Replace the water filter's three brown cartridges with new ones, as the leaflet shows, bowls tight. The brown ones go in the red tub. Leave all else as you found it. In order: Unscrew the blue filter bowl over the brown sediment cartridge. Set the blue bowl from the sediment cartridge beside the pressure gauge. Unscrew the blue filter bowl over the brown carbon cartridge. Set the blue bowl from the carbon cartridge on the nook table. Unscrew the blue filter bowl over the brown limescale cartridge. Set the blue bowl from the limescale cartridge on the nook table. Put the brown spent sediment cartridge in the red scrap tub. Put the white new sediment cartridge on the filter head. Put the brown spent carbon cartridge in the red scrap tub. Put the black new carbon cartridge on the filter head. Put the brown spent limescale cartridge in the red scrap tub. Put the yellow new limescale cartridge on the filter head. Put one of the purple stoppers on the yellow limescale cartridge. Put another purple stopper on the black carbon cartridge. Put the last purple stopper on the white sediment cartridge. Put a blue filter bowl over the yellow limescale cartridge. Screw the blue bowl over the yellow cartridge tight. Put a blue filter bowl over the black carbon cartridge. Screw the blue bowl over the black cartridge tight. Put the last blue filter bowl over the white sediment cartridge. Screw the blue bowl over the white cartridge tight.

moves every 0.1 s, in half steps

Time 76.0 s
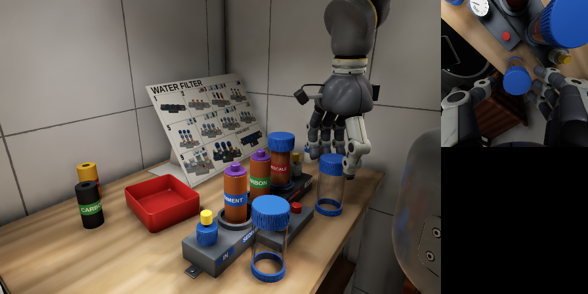C520 R558555389501600503491497600074t500450676i530547678m500547678r470544677e583404336

R500486500t500502500m500499500r500499501
R500462500500502500500t500509499i500495500m500496500r500493500
R499434502500524500500t500503500i500498500m500498500r500499500
R496414502499556502500t500511499i500494500m500493500r500496500
R488410505500582503500t500499500i500500501m500499500r500502500
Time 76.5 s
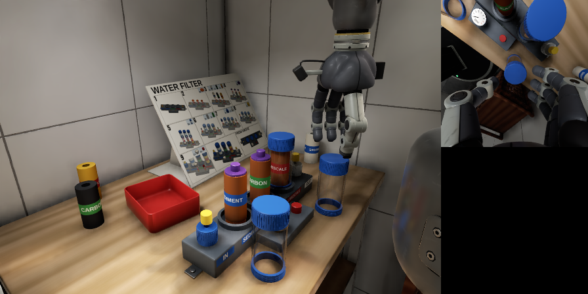C520 R558541389502600503512497599063t500457675i530543678m500543678r470542678e581398326

R478422508499596504500i500501500m500501500
R470440511497600503500i500502500
R463456516497600503500t500497501e475494490
R456472518499596502500e479500503
R455486520499594502500
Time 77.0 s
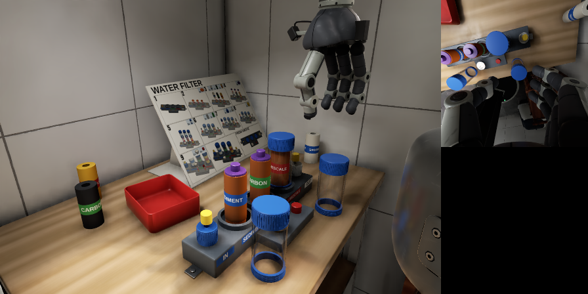C520 R549526392501600501588498548066t500454676i530544678m500543678r470543678e573394319

R452498520499592502500
R452506520500590503500
R452514520502588501500
R455524517500584500500
R458532517500576500500
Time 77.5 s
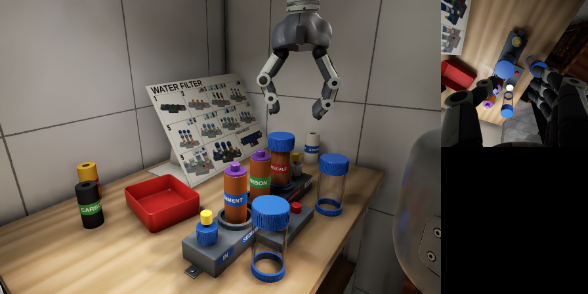C520 R536528398500600500593500465066t500454676i530544678m500543678r470543678e564397326

R467532514500558500500
R480526509500538500500e488514524
R491516505502520501500e498508512
R497506500
R498500499
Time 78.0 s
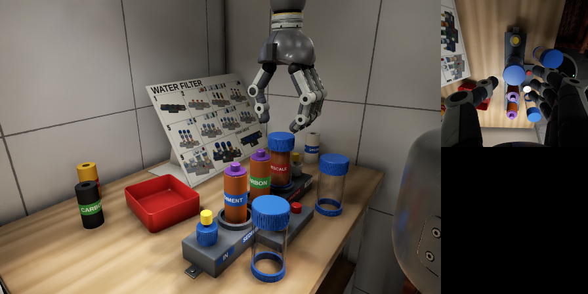C520 R530534400500600500577500436066t500454676i530544678m500543678r470543678e560401331

R500498500500500500500
R500500500
hold
hold
hold
R502516501500488500500
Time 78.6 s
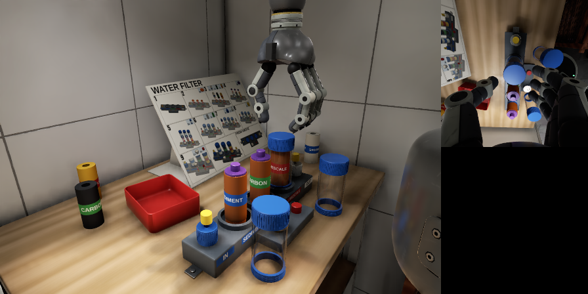C520 R530534400500600500577500436066t500454676i530544678m500543678r470543678e560401331

R503534500500478500500
R500542500500486500500
R500540500502496501500
R500528500
R501516498500500500500t500504500i500496500m500496500r500496500
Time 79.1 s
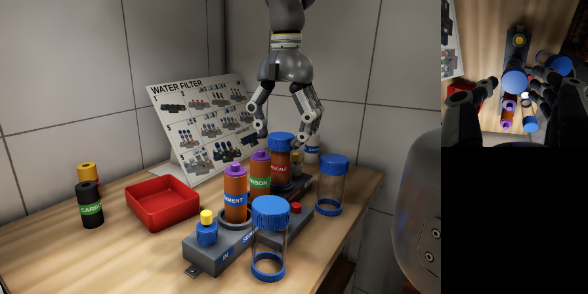C520 R530544400500600500583500444066t500454676i530544678m500543678r470543678e560405337

R500506500500498500500t500505500i500495500m500495500r500495500
R500502500500496500500t500505500i500495500m500495500
Rt500505500i500495500m500495500r500495500
Rt500505500i500495500m500495500r500495500
Rt500505500i500495500m500495500
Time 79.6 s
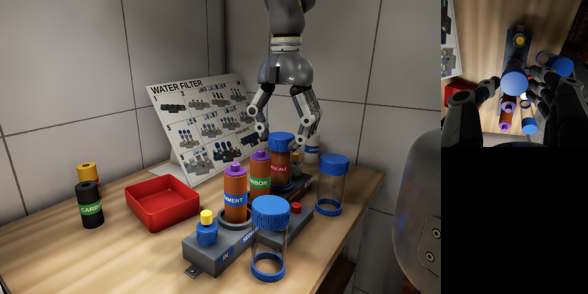C520 R530545400500600500584500446055t500459676i530537678m500538678r470537678e559405337

Rt500500499i500495500m500500499r500495501
Ri500495500
Ri500495500r500495500
Ri500495500r500494500
R500498500i500495500m500500501r500494499
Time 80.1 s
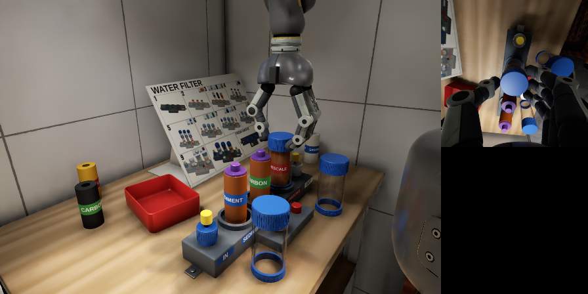C520 R530545400500600500584500446056t500459676i530530678m500538677r470530678e559405337

Ri500495500r500494500
Ri500495500r500495500
Ri500495500r500495500
Ri500495500r500495500
R500500500500494500500i500499500r500495500
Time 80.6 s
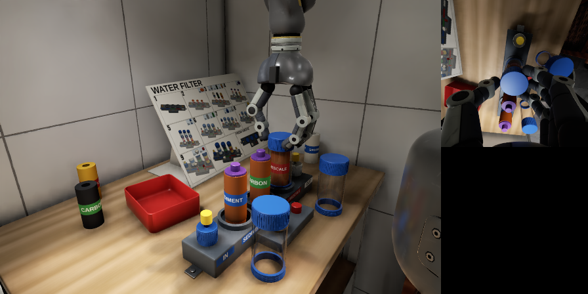C520 R530545400500600500584500446056t500459675i530524679m500538678r470523678e559405337

R500500500500472500500r500495500
R499500502500444500500t500505500i500496499m500496499r500497499
R499500502500418500500t500518496i500488496m500490498r500493497e528504510
R502500501500400500500t500530491i500481493m500484496r500489495
R502498501502392501500t500531489i500479492m500481495r500488495
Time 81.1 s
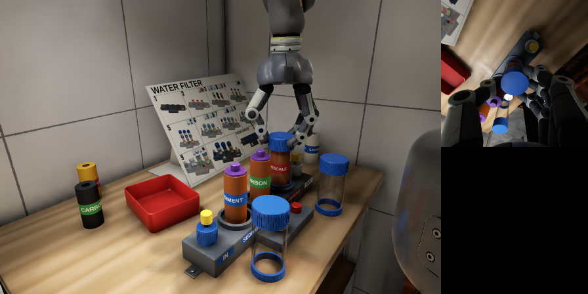C520 R530545400500600500600500503051t500462675i530524678m500537678r470517677e565406339

R500498503500390500500t500532489i500478492m500480495r500488495
R500498503500390500500r500488496e537510515
R499498502499390502500t500531490
R499498502499390502500
R496498502500390500500
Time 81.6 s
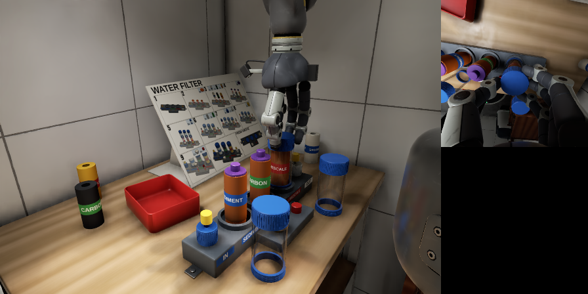C520 R531545400500600500547500588050t500463675i530523678m500537678r470516677e574408342

R497498500500392500500e537514512
R497498500499392502500
R496498499499394502500
R496498499500396500500
R497498497498396499500
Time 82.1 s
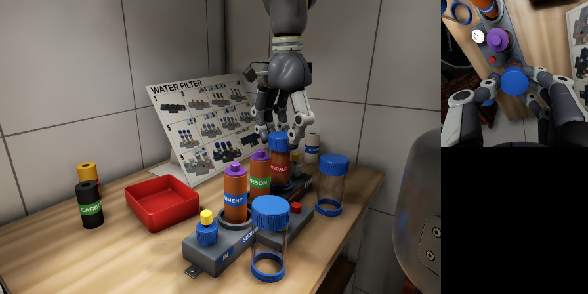C520 R531544401500600501448499586050t500463675i530523678m500537678r470516677e582411345

R497498497497396500500e531518513
R497498497499398502500
R497498495500398500500e529518511
R497498495498398499500e535524514
R498498496498400499500
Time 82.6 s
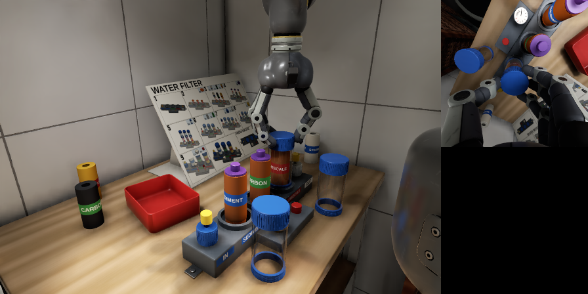C520 R531544401500600500400500503050t500463675i530523678m500537678r470516677e591417348

R499498494500402500500e525520510
R499498494500402500500
R499498494498402499500
R501498496500402497500e518516507
R501498496501400498500
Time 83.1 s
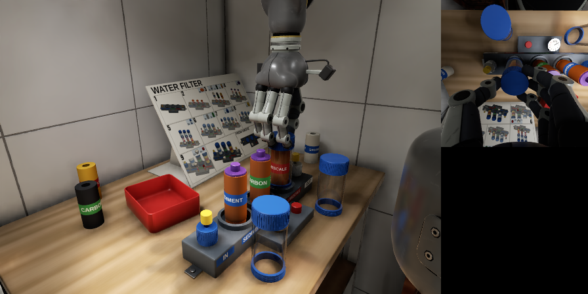C520 R530544401500600500440500420051t500463675i530523678m500536678r470516677e597422351

R503498497500402500500
R503498497498406499500t500526492i500483494m500484497r500492497
R503498497500438500500t500510498i500493498m500494499r500497499
R503498497500476500500t500499500i500501500m500501500r500501500
R504498498501494498500t500498500i500502500m500502500r500502500
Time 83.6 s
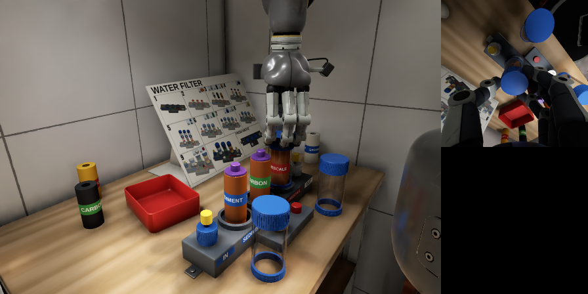C520 R530544400499600500502500400053t500461675i530523678m500537678r470517677e600424352

R503498500t500498500i500503500m500503500r500503500
R503484500500512500500t500497500i500504500m500504500r500505500e504496495
R504470498500526500500t500490500i500518499m500509500r500517500e500484487
R503472497500556500500t500490500i500518499m500506500r500526500e466454472
R500484497498588499500t500495500i500513499m500502500r500524499e441442467
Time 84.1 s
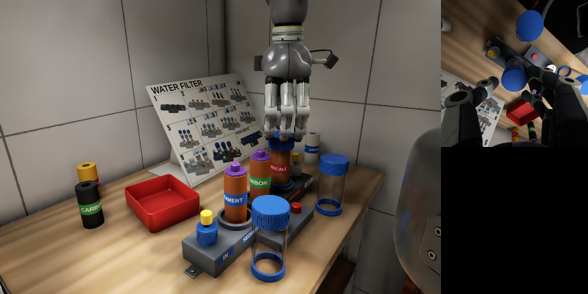C520 R531539400500600500480500402068t500453675i530538678m500545678r470532678e597419348

R497492500498600499500t500501500i500504500m500497500r500511500e436450471
R500496503500602500500t500504500r500501500e448464478
R502498501500602500500
R501500498500602500500
R500500500500602500500
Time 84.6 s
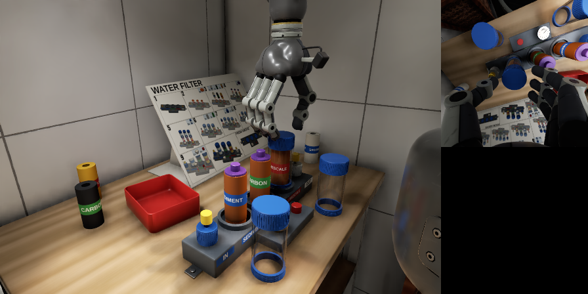C520 R531538400500600500407500463065t500455675i530542678m500543678r470542678e584410343

R500500500500602500500
R500500500500604500500
R500500500500602500500e476488488
R501498498500602500500
R501498498500606500500
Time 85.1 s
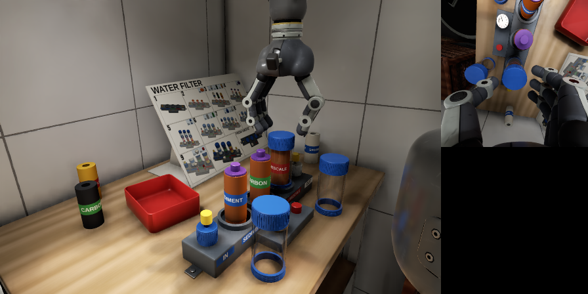C520 R531538400500600500418500558064t500455675i530542678m500542678r470542678e576406339

R498500499500608500500
R498500499500608500500
R500500500500608500500e476492491
R500500500500608500500
R502500501500606500500
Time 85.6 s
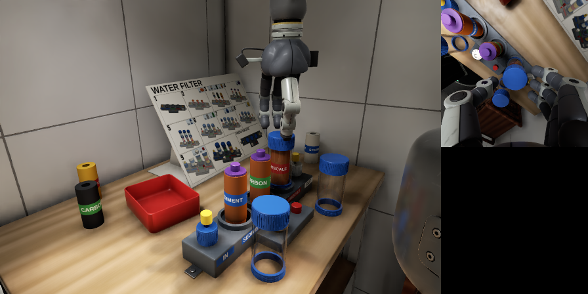C520 R530538400500600500510500600064t500455675i530542678m500542678r470542678e568404337

R500500500500606500500
R500500500500608500500
R500500500501608498500
R500498500501608498500e475496490
R498498499500606500500
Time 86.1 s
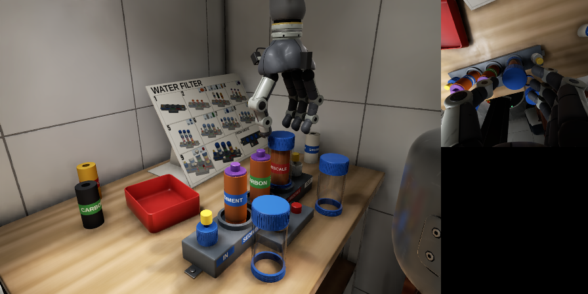C520 R530538400500600500591500541064t500455675i530542678m500542678r470542678e560402334

R501502498500608500500
R500504500500608500500
R500512500500594500500
R500524500500570500500
R502528501500544500500t500505500i500495500m500495500r500495500
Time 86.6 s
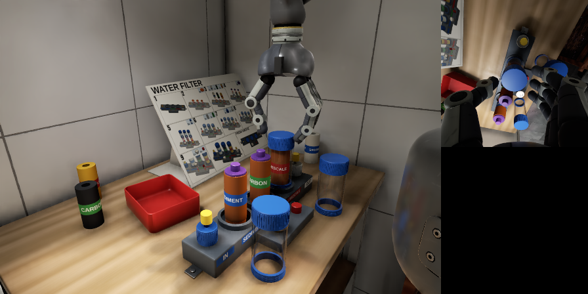C520 R530541400500600500588500453064t500455675i530542678m500542678r470542678e552403333

R500518500501522498500
R500508500i500495500m500495500
R500502500500500500500t500505500i500495500m500495500r500496500
Ri500495500m500499500r500496500
Rt500499500i500495500r500496500
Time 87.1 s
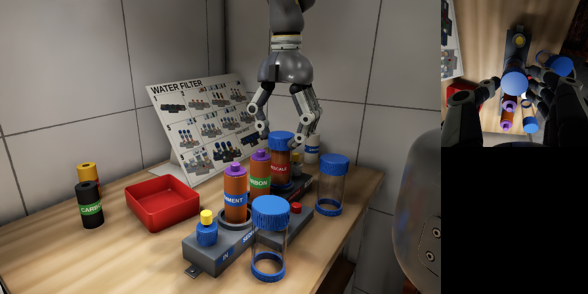C520 R530544400500600500583500444054t500460676i530535678m500538678r470536678e551404334

Rt500499500i500495500r500496500
Ri500495500r500496500
Ri500495500r500496500
Ri500495500r500496500
Ri500495500r500496501
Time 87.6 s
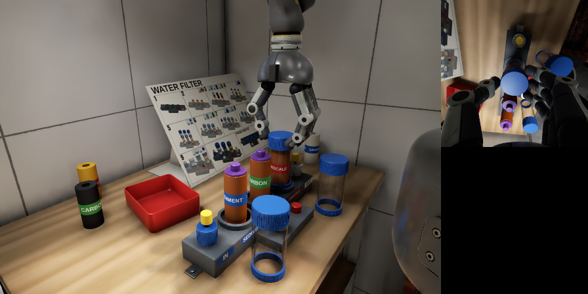C520 R530544400500600500583500444056t500459676i530528678m500538678r470530678e551404334

Ri500495500r500496501
Ri500495500r500496500
R500500500500488500500i500499500r500494500
R500500500500462500500r500494500
R500500500500434500500i500501500r500495500e526500509
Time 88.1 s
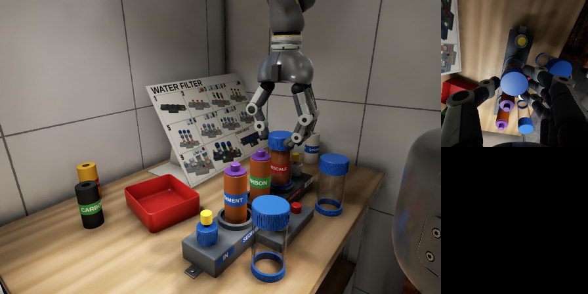C520 R530544400500600500590500456056t500459676i530524678m500538678r470523678e552404334

R500500500500410500500r500494500
R500500500500396500500r500498500
R500500500500390500500t500511498i500493498m500494499r500495498
R499500502500390500500t500523494i500487496m500487497r500490496
R499500502499392502500t500533489i500482493m500482495r500485493
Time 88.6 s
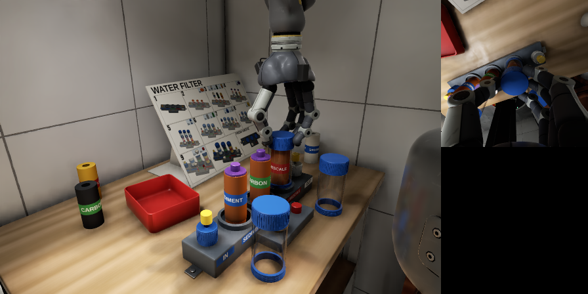C520 R531544400501600500587499550053t500462675i530524678m500537678r470519678e560405337

R499498502499392502500i500483494m500482496r500485494e538506513
R499498502500392500500t500531489i500482494m500480495r500484494
R497498500500392500500
R497498500499390502500
R497498500499390502500
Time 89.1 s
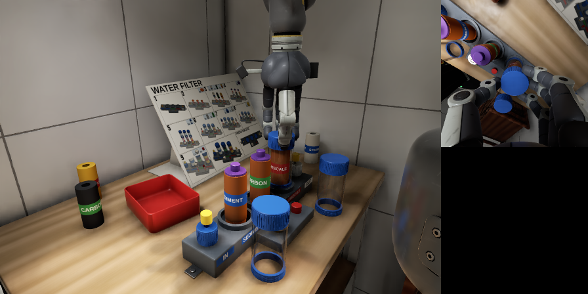C520 R531544400500600500500500600051t500463675i530523677m500537678r470517677e569406340

R496498499500392500500e537510512
R497498497500392500500
R497498497497392500500
R497498497498392499500
R497498497500394500500
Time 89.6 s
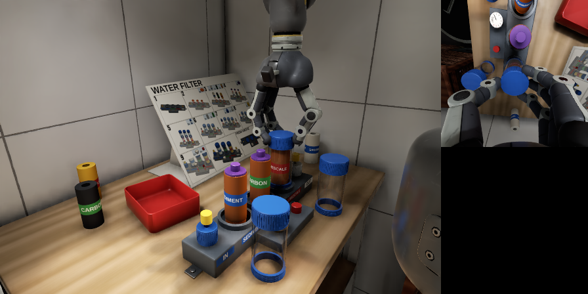C520 R531544401500600501413500549051t500462675i530523678m500537678r470517677e578409343

R498498496498396499500
R498498496498396499500
R498498496498398499500e534518512
R499498494500398500500
R499498494498396499500
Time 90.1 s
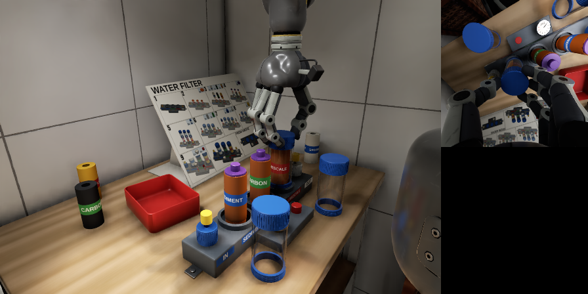C520 R530544401499600501412500453051t500462675i530523678m500537678r470517677e587414346

R501498496498398499500
R501498496500402500500e528518510
R501498496500402500500e532522511
R501498496501402498500t500528491i500485495m500482496r500487495
R503498497501430498500t500513497i500493498m500492499r500494498
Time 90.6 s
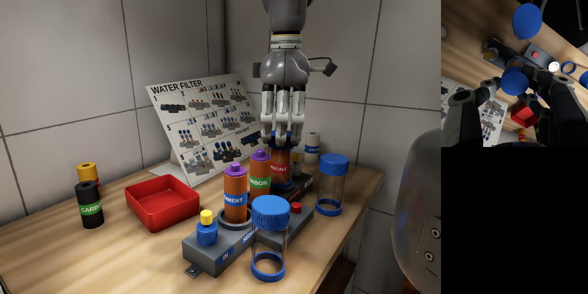C520 R530544401500600500489500401051t500462675i530523678m500537678r470517677e594419349

R503498497500470500500t500499500i500501500m500501500r500501500
R501498498500492500500t500498500i500502500m500502500r500502500
Rt500498500i500503500m500503500r500503500
R501490498500510500500t500497500i500503500m500504500r500504500
R503476497500522500500t500491500i500515500m500508500r500516500
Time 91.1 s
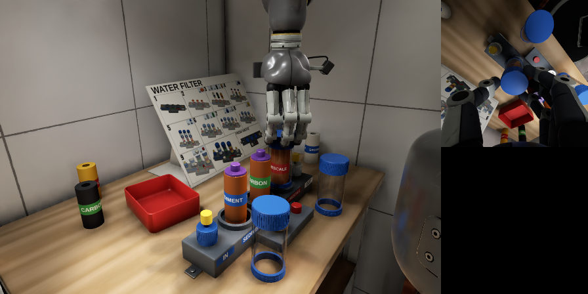C520 R530543400500600500500500400058t500459675i530526678m500540678r470521678e595419349

R501474498498548499500t500490500i500518500m500506500r500525500e478470479
R500482500498580499500t500494500i500514500m500502500r500520500e465466479
R499492502500598500500t500500501i500506500m500497500r500510500e452464476
R500496500500604500500t500504500r500502500e451468478
R500498500500604500500
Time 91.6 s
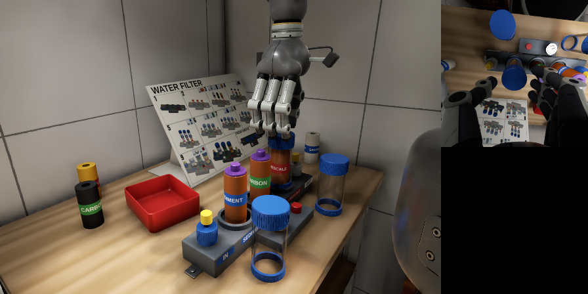C520 R530538400500600500432500427067t500453676i530542678m500543678r470543678e585410343

R500500500500602500500t500503500
R501500498500602500500
R501498498500602500500
R500500500500602500500
R499500502500606500500
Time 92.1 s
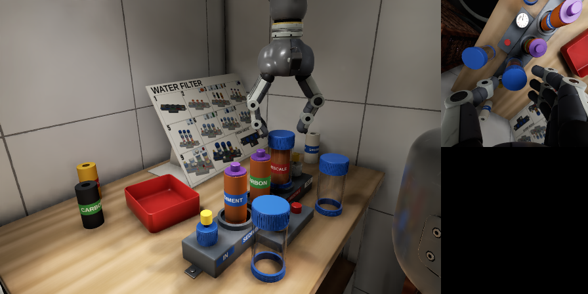C520 R530538400500600500402500518064t500455676i530542678m500542678r470543678e576406339

R500500500500606500500
R500498500500608500500e475492490
R500500500500608500500
R500500500500608500500
R500500500500608500500
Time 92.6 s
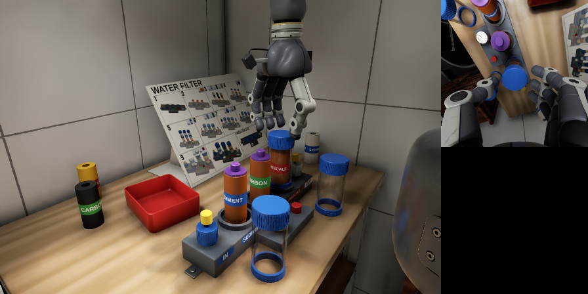C520 R530538400500600500467500594063t500455676i530542678m500542678r470543678e568404337

R501500498500606500500
R501500498500606500500
R500500500500608500500
R500498500500608500500e476496491
R500498500500606500500
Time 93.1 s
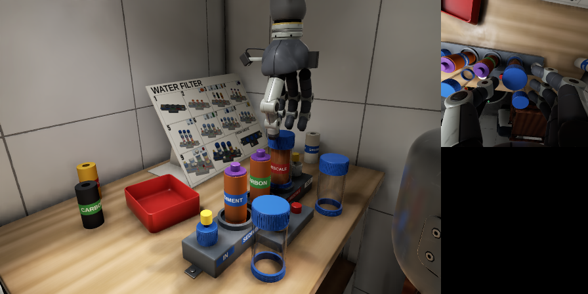C520 R530538400500600500565500576063t500455676i530542678m500542678r470543678e560402334

R500500500500608500500
R498500499501608498500
R500502500501608498500
R500504500500608500500e475502495
R500510500500598500500
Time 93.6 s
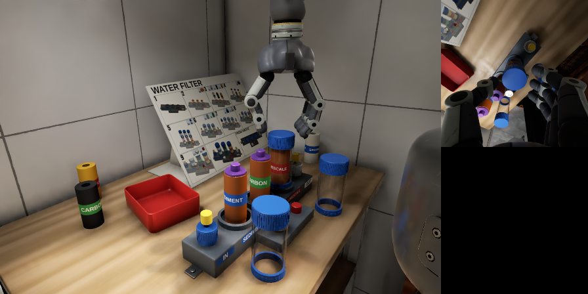C520 R530539400500600500598500482063t500455676i530542678m500542678r470543678e552402331

R500520500500572500500
R500524500500546500500t500505500i500495500m500495500r500495500
R500516500500522500500
R500508500500508500500t500505500i500495500m500495500
R500504500t500505500i500495500m500495500r500495500
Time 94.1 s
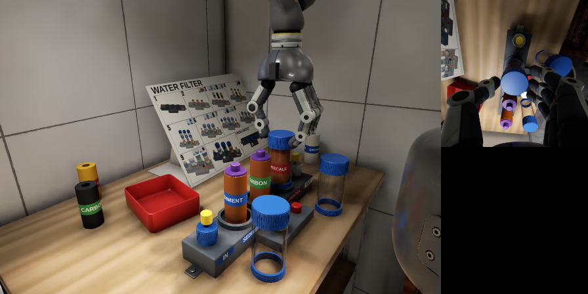C520 R530543400500600500583500444056t500459676i530538678m500538678r470538678e548404333

Rt500501500i500495500m500499500r500495500
Rt500499500i500495500
Ri500495500r500495500
Ri500495500r500495500
Ri500495500
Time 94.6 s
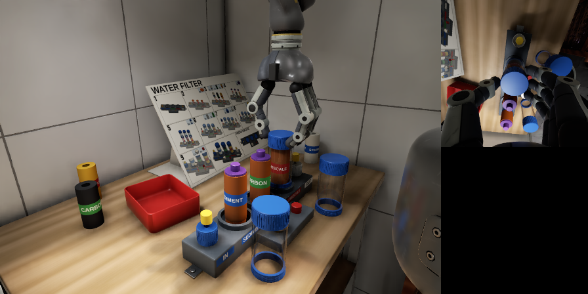C520 R530543400500600500583500444055t500459676i530531678m500538678r470532678e548404333

Ri500495500r500496500
Ri500495500r500496500
Ri500495500r500496500
Ri500495500r500496500
R500500500500490500500i500495500r500496500
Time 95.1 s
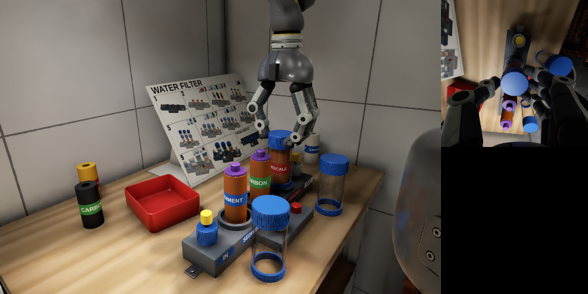C520 R530543400500600500583500444056t500459676i530524678m500538678r470526678e548404333

R500500500500464500500i500499500r500496500
R500500500500436500500r500496500
R500500500500412500500i500500499r500496500
R500500500500396500500r500496500
R500498500500392500500t500509498i500493498m500495499r500497499e538500511
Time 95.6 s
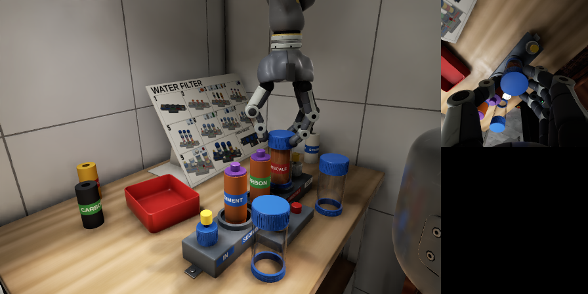C520 R531543400500600500600500508056t500459676i530525678m500538678r470521678e553404335

R500498500500392500500t500522494i500487496m500488497r500492497
R500500500499392502500t500533490i500481494m500482496r500486495
R498498499499390502500t500532490m500482496r500486495
R500498500500390500500t500532490i500481494m500481496r500485495
R500498500500392500500t500531489r500485494
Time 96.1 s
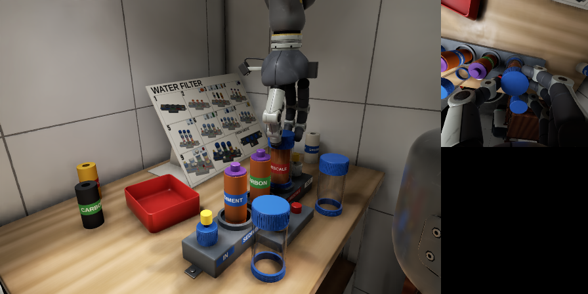C520 R531543400500600500542500591051t500462675i530522678m500537678r470520677e562405337

R498498499499392502500
R498498499499392502500m500480495e538508513
R498498499500392500500
R498498499498392499500
R498498499498392499500
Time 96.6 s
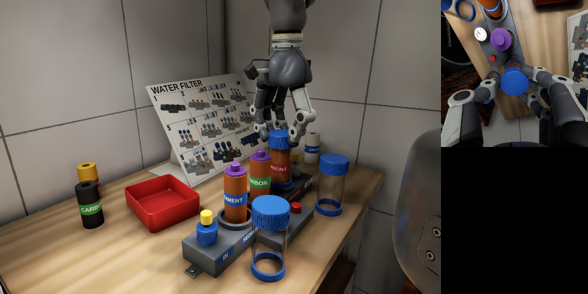C520 R531543400500600501442500582051t500462675i530522678m500537678r470520677e571406340

R498498499497392500500
R498498499500392500500
R498498499500392500500e534514512
R500498497498394499500
R500498497498396499500
